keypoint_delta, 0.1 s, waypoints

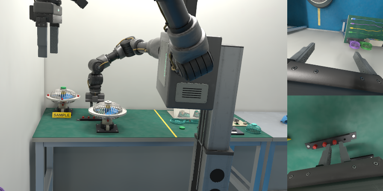R -261 519 1727, 0 100 0, 98 0 18, 22. L -248 76 798, 0 100 0, 6 0 -100, 110. Base. Camera 1368, 2 22 98, 100 -7 0

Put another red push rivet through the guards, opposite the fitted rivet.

R498516504500499498500499498 L500500499 B500500500
